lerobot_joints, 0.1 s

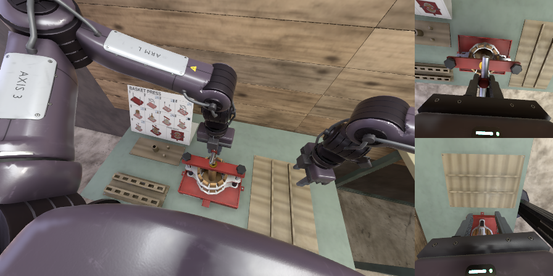R joints 116 58 -122 125 -75 6 58, 391 -238 302, 1 0 -100, -99 -11 -1, 50. L joints 114 24 -113 115 -69 14 0, 401 64 320, 0 0 -100, 0 -100 0, 23. Torso joints 855. Base. Camera 126 17 790, 56 15 -82, 26 -97 0
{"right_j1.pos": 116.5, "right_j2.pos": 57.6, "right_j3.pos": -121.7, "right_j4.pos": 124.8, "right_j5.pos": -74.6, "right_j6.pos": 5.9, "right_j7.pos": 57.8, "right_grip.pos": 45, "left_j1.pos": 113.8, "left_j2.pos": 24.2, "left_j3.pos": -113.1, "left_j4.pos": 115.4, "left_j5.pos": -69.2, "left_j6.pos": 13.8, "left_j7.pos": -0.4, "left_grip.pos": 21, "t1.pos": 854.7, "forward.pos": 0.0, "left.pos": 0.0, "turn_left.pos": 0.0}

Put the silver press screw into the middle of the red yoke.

{"right_j1.pos": 116.5, "right_j2.pos": 57.6, "right_j3.pos": -121.7, "right_j4.pos": 124.8, "right_j5.pos": -74.6, "right_j6.pos": 5.8, "right_j7.pos": 57.8, "right_grip.pos": 45, "left_j1.pos": 113.0, "left_j2.pos": 23.9, "left_j3.pos": -113.5, "left_j4.pos": 115.2, "left_j5.pos": -68.8, "left_j6.pos": 12.9, "left_j7.pos": -0.5, "left_grip.pos": 0, "t1.pos": 854.8, "forward.pos": 0.0, "left.pos": 0.0, "turn_left.pos": 0.0}
